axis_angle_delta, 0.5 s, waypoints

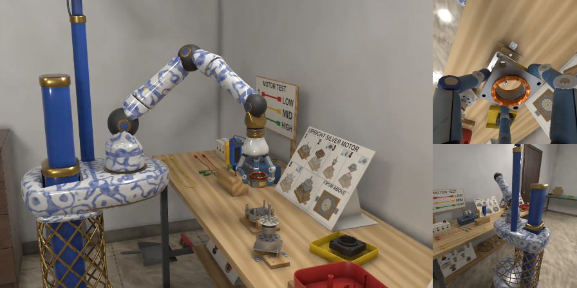R 441 -314 165, 3 2 -100, 100 1 3, 76, tips 0 -35 146, 44 25 146, -46 26 146. Base. Camera -202 -1609 656, 35 90 -25, 93 -36 0

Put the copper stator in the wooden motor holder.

position: 0.2 -1.9 -4.7; rotation: -0.08 -0.16 -0.98 2.4; gripper: 6.0; thumb: 0.0 0.7 -0.2; index: -3.6 -0.8 -1.0; middle: 3.7 -0.8 -0.9
base: 0.0 0.0 0.0
